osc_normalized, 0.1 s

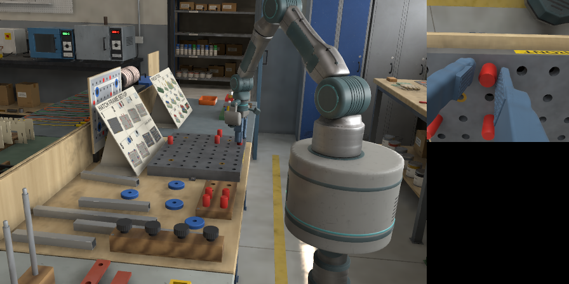R 483 -315 68, 0 0 -100, -4 100 0, 31. Base. Camera -126 1266 598, 40 -86 -31, -90 -43 2

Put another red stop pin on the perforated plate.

[-0.009, 0.038, 0.057, 0.000, 0.000, 0.000, 0.30, 0.000, 0.000, 0.000]
